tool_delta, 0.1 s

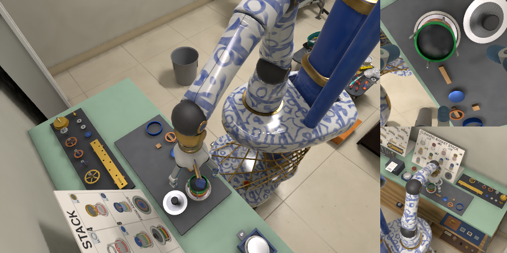R -13 641 287, 0 100 0, -96 0 27, 114, tips 0 -65 147, 56 32 147, -57 33 147. Camera 737, -2 83 56, 100 3 0

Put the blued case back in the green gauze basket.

R490511505500500492484t500505500i490495500m509495500
